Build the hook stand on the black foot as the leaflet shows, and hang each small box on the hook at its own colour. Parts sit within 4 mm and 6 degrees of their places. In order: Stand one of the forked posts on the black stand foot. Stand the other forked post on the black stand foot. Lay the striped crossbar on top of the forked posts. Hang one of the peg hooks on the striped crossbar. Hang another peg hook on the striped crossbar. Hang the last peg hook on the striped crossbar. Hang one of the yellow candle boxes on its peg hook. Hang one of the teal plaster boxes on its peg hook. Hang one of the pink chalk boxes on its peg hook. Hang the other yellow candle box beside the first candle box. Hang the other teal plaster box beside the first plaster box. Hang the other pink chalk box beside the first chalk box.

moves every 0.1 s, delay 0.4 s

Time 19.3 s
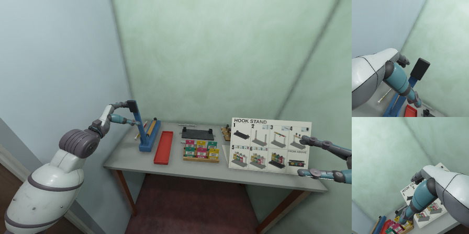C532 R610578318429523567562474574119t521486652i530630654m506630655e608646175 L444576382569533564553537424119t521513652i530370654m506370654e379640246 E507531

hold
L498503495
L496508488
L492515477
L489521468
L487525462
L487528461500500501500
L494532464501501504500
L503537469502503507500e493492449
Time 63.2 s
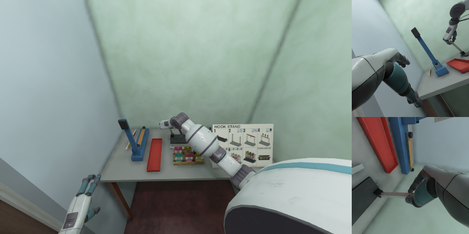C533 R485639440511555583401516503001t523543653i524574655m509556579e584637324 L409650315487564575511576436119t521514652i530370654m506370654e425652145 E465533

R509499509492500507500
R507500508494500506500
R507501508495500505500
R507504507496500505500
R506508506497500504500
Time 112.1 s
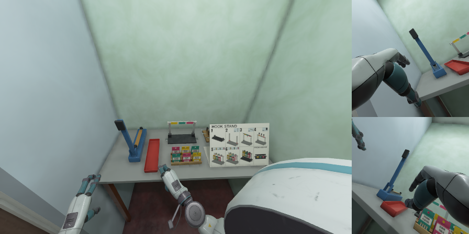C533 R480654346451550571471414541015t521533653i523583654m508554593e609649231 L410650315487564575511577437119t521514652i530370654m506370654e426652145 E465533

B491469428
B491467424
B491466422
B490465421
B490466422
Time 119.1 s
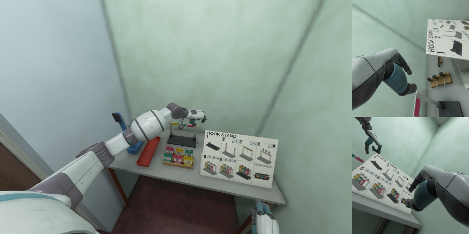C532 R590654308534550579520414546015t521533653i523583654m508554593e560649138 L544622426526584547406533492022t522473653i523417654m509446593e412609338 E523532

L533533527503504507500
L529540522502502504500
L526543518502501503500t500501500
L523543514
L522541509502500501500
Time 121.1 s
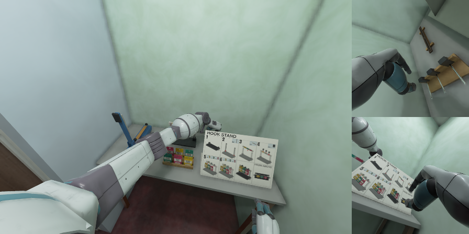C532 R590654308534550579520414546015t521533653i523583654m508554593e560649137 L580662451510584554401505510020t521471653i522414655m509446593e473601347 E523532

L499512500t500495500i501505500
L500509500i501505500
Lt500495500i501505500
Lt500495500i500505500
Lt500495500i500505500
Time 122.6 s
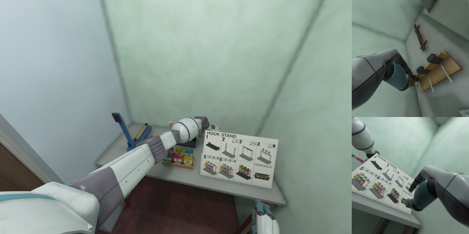C532 R590654308534550579520414546015t521533653i523583654m508554593e560649137 L578669449508584554401504509000t522456653i524428655m509446590e473604345 E523532

L463457510500499500500m500500496
L463458510500498500500
L464460508501493500500m500500496
L466465506501487500500
L471474504502483500500m500499498
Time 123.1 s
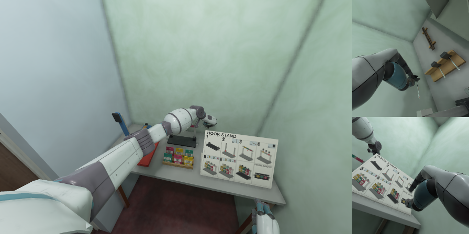C532 R590654308534550580520414546015t521533653i523583654m508554593e561649137 L567648452508584554400504509000t522456653i525428655m509446584e459599350 E523532

L478481503503481500500
L484490501503480501500
L488493501503480501500
L489495501503481500500
L490496500503481500500
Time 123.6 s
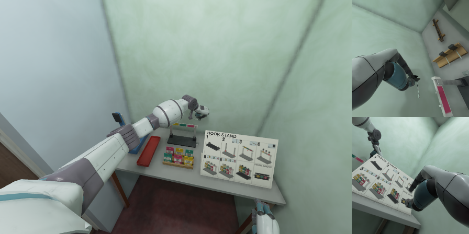C532 R590654308534550580520413546015t521533653i523583654m508554593e561649138 L549629456496582557401504488000t522456653i525428655m509445579e441594352 E523532

L490497500503480501500e507504499
L490496501503480501500
L490496501503480501500
L490497500503481501500
L490497500503481501500
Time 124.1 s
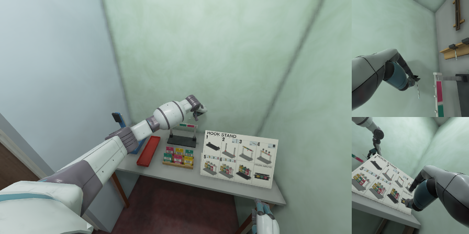C532 R590654308534550579520414546015t521533653i523583654m508554593e560649137 L541626456476579556411505454000t522456653i525428655m509445579e439597351 E523532

L488497501503480502500
L486498501503480502500
L484499501503480502500
L480500501503480502500
L474501501503480502500
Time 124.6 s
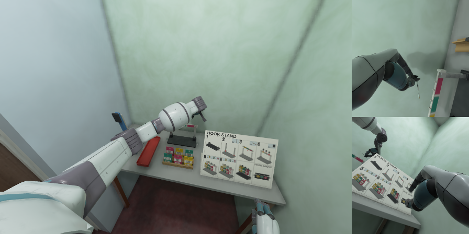C532 R590654308534550579520414546015t521533653i523583654m508554593e560649137 L534623456457576548433508426000t522456653i525428655m509445579e444598350 E523532

L464504501502481502500e500499500
L456508500501482502500e492500500
L453510498501483502500e486503498
L456513495501486502500
L468512493500492502500
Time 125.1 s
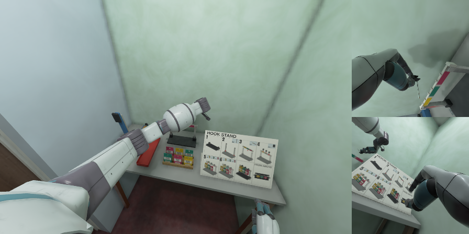C532 R590654308534550579520414546015t521533653i523583654m508554593e560649137 L522623456440573533464512408000t522456653i525428655m509445579e451599350 E523532

L482510492
L492507494
hold
hold
Lt502492497m500499500
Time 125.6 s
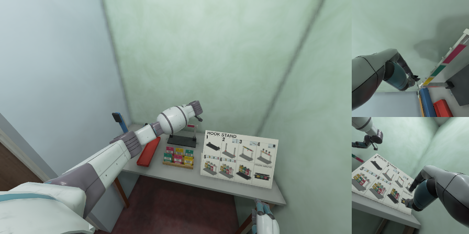C532 R590654308534550580520414546015t521533653i523583654m508554593e561649137 L501628453433571520485514402000t522456653i525428655m509445579e443602349 E523532

L500501500
hold
hold
L500503499501500501500
L500506499502500502500
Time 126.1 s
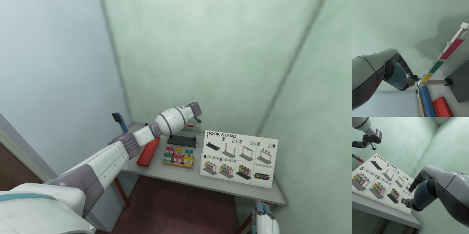C532 R590654308534550579520414546015t521533653i523583654m508554593e560649137 L499629452432571520485513402000t522456653i525428655m509444579e441603348 E523532

L500508499
L499506500501500501500
L499506500501500501500
L500507500
L501505501
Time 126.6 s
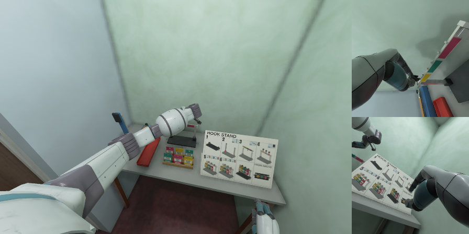C532 R590654308534550579520414546015t521533653i523583654m508554593e560649138 L499631452431569521485514402000t522456653i525428655m509444579e441603347 E523532

L501502502
L501501503
hold
L500503501
L500504500
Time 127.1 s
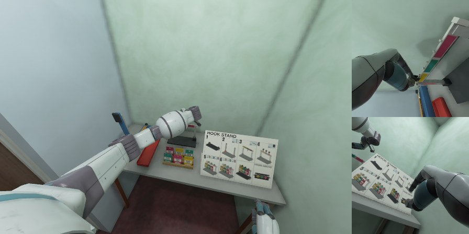C532 R590654308534550579520414546015t521533653i523583654m508554593e560649137 L499634452430568521485515402000t522456653i525428655m509444579e441605347 E523532

L500507500
L500507500
L500508499
L500507499
L501505499500500499500
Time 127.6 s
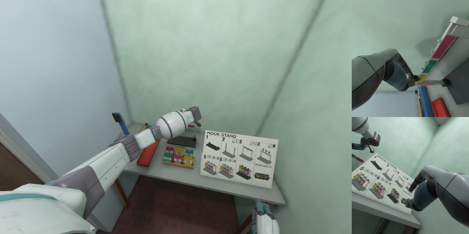C532 R590654308534550579520414546015t521533653i523583654m508554593e560649137 L499635453430568521485515402000t522456653i525428655m509444579e442605347 E523532

L502502499499500497500
L501500500498500492500
L498500501497500488500e487501499
L496501501498500487500
L496501501498500489500
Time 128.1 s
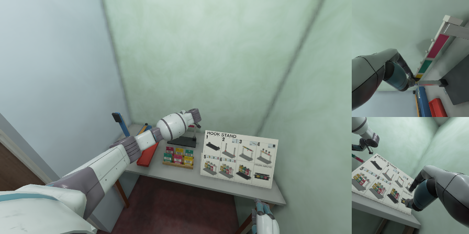C532 R590654308534550579520414546015t521533653i523583654m508554593e560649137 L500639453431569521485515402000t522456653i525428655m509444579e442607346 E523532

L497500501
hold
hold
L500501500
hold
